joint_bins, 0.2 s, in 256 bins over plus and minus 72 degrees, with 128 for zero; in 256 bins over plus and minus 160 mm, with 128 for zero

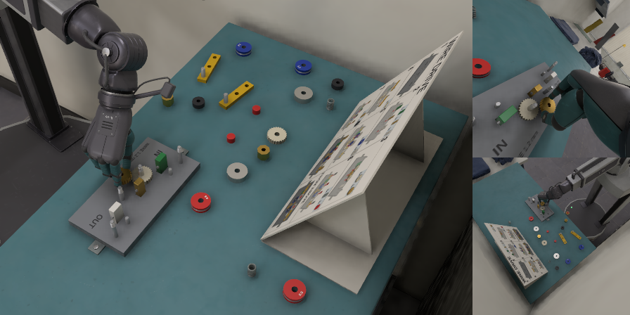R joints -3 78 46 -37 -68 80, 624 -68 46, 0 0 -100, 41 -91 0, 10, tips 14 25 122, 15 68 123, 7 33 70, -8 28 64, -17 31 56. Torso joints 703. Base. Camera 1211 -422 890, -41 48 -77, 75 66 1

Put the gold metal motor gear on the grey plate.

128 127 129 128 129 128 0 128 128 128 128 128 128 128 128 128 128 128 128 128 128 128 128 128 128 128
